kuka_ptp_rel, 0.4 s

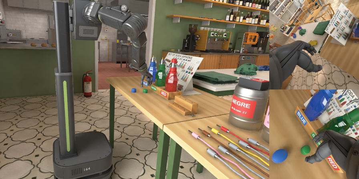R joints 67 64 -118 113 7 -33 80, 415 -248 808, 0 -1 -100, 94 34 -1, 59, tips 13 4 105, 20 75 105, 5 75 105, -8 34 55, -18 33 50. L joints 123 66 -109 99 101 -62 6, 544 300 1204, 0 -1 -100, -90 44 0, 44, tips 13 -11 104, 20 -68 106, 6 -67 105, -9 -34 56, -18 -33 50. Torso joints 793. Base. Camera -160 -1330 1123, 40 88 -28, 92 -40 5

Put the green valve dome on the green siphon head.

R: PTP_REL {A1 -5.10, A2 -3.03, A3 2.45, A4 -5.31, A5 -4.22, A6 2.06, A7 3.46}
R: GRIP(42.8)
R: SET_thumb({thumb_x 0.1, thumb_y 5.0, thumb_z 0.0})
R: SET_index({index_x 0.0, index_y -7.6, index_z 0.0})
R: SET_middle({middle_x -0.1, middle_y -6.6, middle_z 0.0})
